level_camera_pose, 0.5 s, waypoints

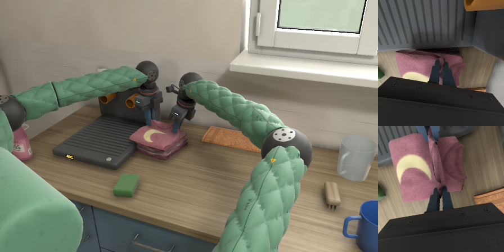R -62 642 1183, -30 94 19, 48 -2 88, 8. L -169 643 1249, -2 100 1, 64 0 77, 8. Camera 744, -1 47 88, 100 2 0
R484660546470594519548498588008 L458661562498600501564500577008

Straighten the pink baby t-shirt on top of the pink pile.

R486663548470594519548498588004 L459663564498600501564500577006
